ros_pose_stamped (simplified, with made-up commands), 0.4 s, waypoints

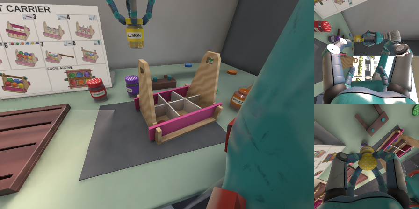R 406 -282 192, -4 2 -100, -84 55 5, 35, tips 0 -23 121, 27 0 122, 0 25 122, -21 0 121. L 389 -20 216, 18 -98 -1, 70 12 70, 91, tips 0 52 123, 52 0 123, 0 -52 123, -53 0 123. Base. Head -49 38. Camera 134 -65 184, 52 -60 -61, -75 -66 0
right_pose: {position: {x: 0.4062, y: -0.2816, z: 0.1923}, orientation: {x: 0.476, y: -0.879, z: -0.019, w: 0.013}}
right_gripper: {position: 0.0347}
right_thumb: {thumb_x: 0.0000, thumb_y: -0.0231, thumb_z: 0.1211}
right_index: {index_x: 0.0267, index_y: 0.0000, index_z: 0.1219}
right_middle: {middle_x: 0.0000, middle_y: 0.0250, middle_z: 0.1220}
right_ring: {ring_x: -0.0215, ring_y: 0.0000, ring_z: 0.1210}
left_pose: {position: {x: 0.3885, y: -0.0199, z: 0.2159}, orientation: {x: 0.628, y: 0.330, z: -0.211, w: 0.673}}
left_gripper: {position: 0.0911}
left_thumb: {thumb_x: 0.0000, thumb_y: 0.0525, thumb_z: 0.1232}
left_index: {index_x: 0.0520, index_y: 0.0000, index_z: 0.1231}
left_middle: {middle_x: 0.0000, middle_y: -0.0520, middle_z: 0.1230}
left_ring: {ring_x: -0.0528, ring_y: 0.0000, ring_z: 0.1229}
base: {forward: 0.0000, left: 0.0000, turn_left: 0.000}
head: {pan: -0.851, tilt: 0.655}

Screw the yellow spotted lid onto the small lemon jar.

right_pose: {position: {x: 0.4032, y: -0.1842, z: 0.2359}, orientation: {x: 0.793, y: -0.609, z: -0.019, w: 0.020}}
right_gripper: {position: 0.0199}
right_thumb: {thumb_x: 0.0005, thumb_y: 0.0083, thumb_z: 0.1008}
right_index: {index_x: -0.0172, index_y: 0.0000, index_z: 0.0880}
right_middle: {middle_x: 0.0000, middle_y: -0.0187, middle_z: 0.0882}
right_ring: {ring_x: 0.0182, ring_y: 0.0000, ring_z: 0.0892}
left_pose: {position: {x: 0.3884, y: -0.0198, z: 0.2159}, orientation: {x: 0.628, y: 0.330, z: -0.211, w: 0.673}}
left_gripper: {position: 0.0913}
left_thumb: {thumb_x: 0.0000, thumb_y: 0.0531, thumb_z: 0.1231}
left_index: {index_x: 0.0519, index_y: 0.0000, index_z: 0.1230}
left_middle: {middle_x: 0.0000, middle_y: -0.0519, middle_z: 0.1230}
left_ring: {ring_x: -0.0529, ring_y: 0.0000, ring_z: 0.1229}
base: {forward: -0.0002, left: 0.0000, turn_left: 0.000}
